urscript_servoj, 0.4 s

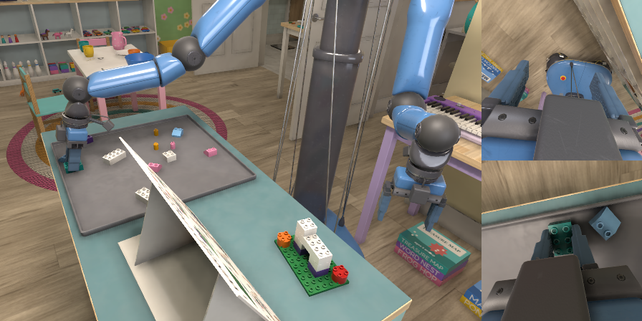R joints 48 40 43 2 -69 -6, 512 -677 826, 19 -17 -97, -67 -75 0, 30. L joints 2 10 100 0 -110 -2, 491 227 866, 0 0 -100, 0 -100 0, 94. Torso joints 700. Base. Camera 1198 21 1394, -82 -23 -53, -29 96 4
servoj([0.8295, 0.7056, 0.7589, 0.0309, -1.2066, -0.1086]) # right
rq_move(172) # right
servoj([0.0289, 0.1767, 1.7472, -0.0001, -1.9241, -0.0289]) # left
rq_move(0) # left
set_torso([0.700])
set_base([0.000, 0.000, 0.0000])

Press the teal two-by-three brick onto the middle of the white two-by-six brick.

servoj([0.8124, 0.6224, 1.0165, 0.0332, -1.3806, -0.1212]) # right
rq_move(255) # right
servoj([0.0304, 0.1762, 1.7480, 0.0006, -1.9243, -0.0302]) # left
set_base([0.000, 0.000, 0.0001])
